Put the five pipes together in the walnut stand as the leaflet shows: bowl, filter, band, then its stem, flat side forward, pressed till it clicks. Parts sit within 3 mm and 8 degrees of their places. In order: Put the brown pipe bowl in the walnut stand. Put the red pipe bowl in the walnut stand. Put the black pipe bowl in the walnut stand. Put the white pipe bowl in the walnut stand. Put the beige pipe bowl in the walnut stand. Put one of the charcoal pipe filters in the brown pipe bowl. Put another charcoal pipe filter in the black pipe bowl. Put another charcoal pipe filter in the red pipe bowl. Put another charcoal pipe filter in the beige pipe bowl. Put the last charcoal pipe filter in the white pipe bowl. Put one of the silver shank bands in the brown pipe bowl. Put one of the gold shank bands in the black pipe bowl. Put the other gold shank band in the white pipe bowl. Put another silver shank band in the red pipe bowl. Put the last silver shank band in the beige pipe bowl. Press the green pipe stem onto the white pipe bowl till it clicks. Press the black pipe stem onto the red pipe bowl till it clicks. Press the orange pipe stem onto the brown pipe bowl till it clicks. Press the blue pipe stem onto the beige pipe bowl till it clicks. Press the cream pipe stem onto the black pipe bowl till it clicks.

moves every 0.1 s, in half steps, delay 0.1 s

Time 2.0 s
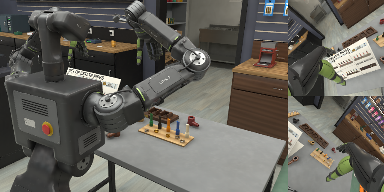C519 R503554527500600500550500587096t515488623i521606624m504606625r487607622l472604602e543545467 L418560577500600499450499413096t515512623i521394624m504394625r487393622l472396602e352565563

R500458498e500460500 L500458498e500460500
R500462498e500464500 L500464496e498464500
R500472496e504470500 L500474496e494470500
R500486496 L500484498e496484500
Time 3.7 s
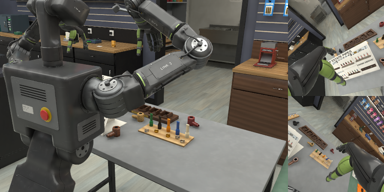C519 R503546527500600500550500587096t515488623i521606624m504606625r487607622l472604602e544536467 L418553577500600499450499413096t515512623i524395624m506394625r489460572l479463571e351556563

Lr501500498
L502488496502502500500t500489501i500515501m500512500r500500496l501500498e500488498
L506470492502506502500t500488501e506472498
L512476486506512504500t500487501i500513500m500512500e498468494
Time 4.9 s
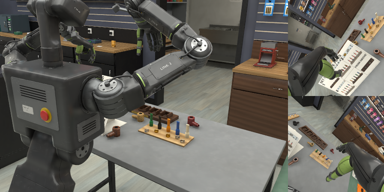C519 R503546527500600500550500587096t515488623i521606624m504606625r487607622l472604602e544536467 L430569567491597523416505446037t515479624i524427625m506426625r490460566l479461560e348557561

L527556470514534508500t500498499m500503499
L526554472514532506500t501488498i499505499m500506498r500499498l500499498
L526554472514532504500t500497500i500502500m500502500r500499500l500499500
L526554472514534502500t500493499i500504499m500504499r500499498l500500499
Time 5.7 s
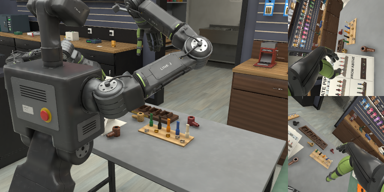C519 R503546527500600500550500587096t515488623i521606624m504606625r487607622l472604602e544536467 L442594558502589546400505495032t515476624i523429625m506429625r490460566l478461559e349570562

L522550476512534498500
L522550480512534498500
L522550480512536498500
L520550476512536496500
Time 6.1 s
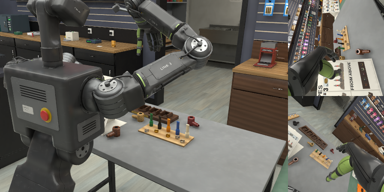C519 R503546527500600500550500587096t515488623i521606624m504606625r487607622l472604602e544536467 L447604554513585551402504518033t515477624i523429625m506429625r490460566l478461559e348575561

L518550474512534494500
L518548474510534496500
L518548476510534496500
L520550478512534496500
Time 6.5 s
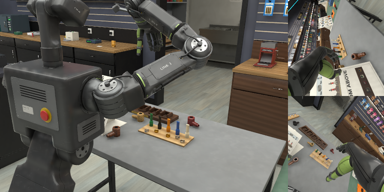C519 R503546527500600500550500587096t515488623i521606624m504606625r487607622l472604602e544536467 L452615549529580553410504544033t515477624i523429625m506429625r490460566l478461559e346581559

L520552478512534496500
L520560478510534496500
L518572480510532496500
L514576484508524498500
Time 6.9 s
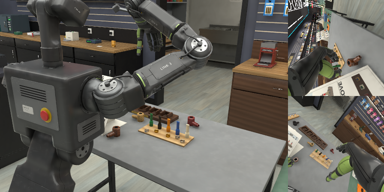C519 R503546527500600500550500587096t515488623i521606624m504606625r487607622l472604602e544536467 L457628545544575550424501565033t515477624i523429625m506429625r490460566l478461559e347587558

L510576488506516498500
L504564494
L500544496500504500500
L500524496500502500500
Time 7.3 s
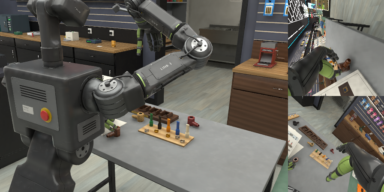C519 R503546527500600500550500587096t515488623i521606624m504606625r487607622l472604602e544536467 L459643543550572548431499573033t515477624i523429625m506429625r490460566l478461559e348593556

hold
hold
hold
hold
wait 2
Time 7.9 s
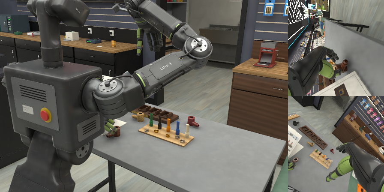C519 R503546527500600500550500587096t515488623i521606624m504606625r487607622l472604602e544536467 L460645543550572547432499573033t515477624i523429625m506429625r490460566l478461559e349595556

L500496498
hold
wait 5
L498502502
L496506506
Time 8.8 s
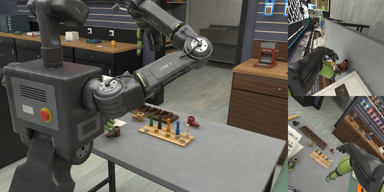C519 R503546527500600500550500587096t515488623i521606624m504606625r487607622l472604602e544536467 L460645543550572547432499573033t515477624i523429625m506429625r490460566l478461559e349595556

L498514504
L498522500
L498526496
L500524496t500497500i500503500m500503500
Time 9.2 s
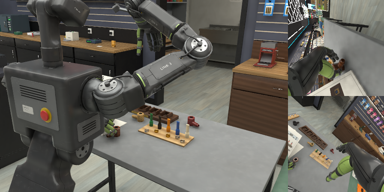C519 R503546527500600500550500587096t515488623i521606624m504606625r487607622l472604602e544536467 L459649544550572547432499573033t515477624i523429625m506429625r490460566l478461559e348595555

L500516498t501492499i500502500m500503499r500500499
L500508498t500498500i500503500m500503500r500500501
Lt501492498i500503499m500503499r500500499
Lt500502500i500499500m500499500r500500501
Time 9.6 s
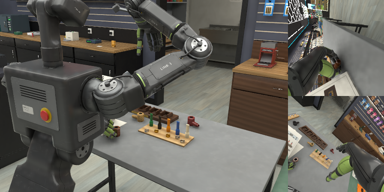C519 R503546527500600500550500587096t515488623i521606624m504606625r487607622l472604602e544536467 L459653544550572547432499573025t515472624i523432625m506432625r490460566l478461559e349597555

Lt500494499i500502500m500502500r500500499l501499499
Lt500500501m501503501r500500501l501500500
Lt500499501i500510501m500509501
Lt500499501m500504500l500500501
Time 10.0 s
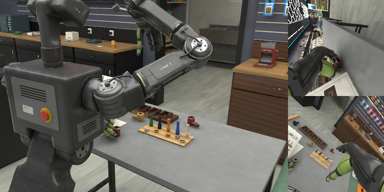C519 R503546527500600500550500587096t515488623i521606624m504606625r487607622l472604602e544536467 L459653544550572547432499573020t515469624i523434625m506434625r490460566l479461559e349598555

Lt500500501i500504500m500499500
Lt501493498i500502498m500503498r500500499
Lt502482494i499506497m500509497r500500497l500500498
Lt502479493i499509497m500511496l501500497
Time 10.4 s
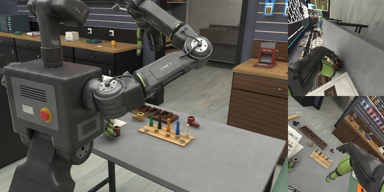C519 R503546527500600500550500587096t515488623i521606624m504606625r487607622l472604602e544536467 L459653544550572547432499573017t515470624i524439625m506437625r490460566l479461560e349598555

Lt501482494r500500497
L498494498t501482494m499511496r500500497l501499497
L498470498i498509497r500500497
L500442498r500500497l500500498
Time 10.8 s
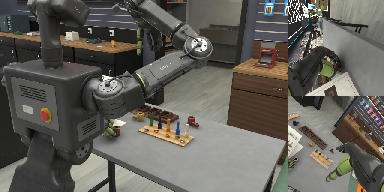C519 R503546527500600500550500587096t515488623i521606624m504606625r487607622l472604602e544536467 L459652544550572547432499573014t516468624i524439625m506438625r490460562l479460556e349597555

L500422500500498500500r500500497l500500498
L500410500
L500404498500498502500r500499497l500499498
L500402498
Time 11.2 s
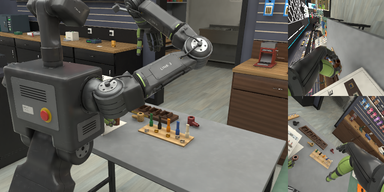C519 R503546527500600500550500587096t515488623i521606624m504606625r487607622l472604602e544536467 L459634544550572548431500573014t516468624i523439625m506438625r490460559l479460554e348590557

L500414498e506446516
L500432498r500499498l500499498e502456512
L500462498e504482504
L500486498
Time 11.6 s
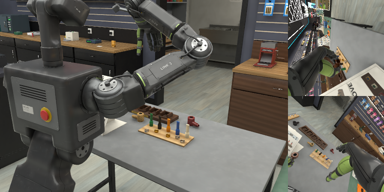C519 R503546527500600500550500587096t515488623i521606624m504606625r487607622l472604602e544536467 L459617544549573548431499572014t516468624i523439625m506438625r490459556l478459551e348579560

L500496500500500500500r499498499
hold
hold
hold
B499502499
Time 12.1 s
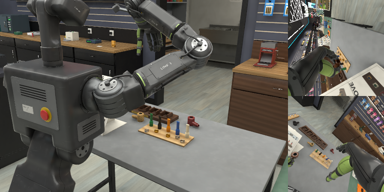C519 R503546527500600500550500587096t515488623i521606624m504606625r487607622l472604602e544536467 L459617544549573548431499572014t516468624i523439625m506438625r490457556l478458551e348579560

B497506496
B495511493
B494516491
L494498498 B492520488
